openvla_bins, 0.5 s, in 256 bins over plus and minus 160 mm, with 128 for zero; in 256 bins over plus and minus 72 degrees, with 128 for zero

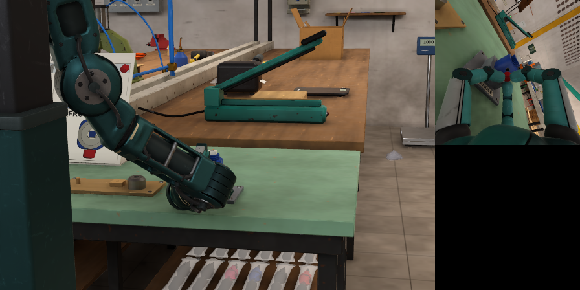R -20 54 1399, 21 -20 96, 84 -47 -28, 11, tips 0 -14 136, 12 7 136, -11 6 136. Base. Camera 393, -2 -98 -20

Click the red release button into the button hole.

129 127 132 128 128 128 0 128 128 128 128 127 128 129 127 127 128 128 128
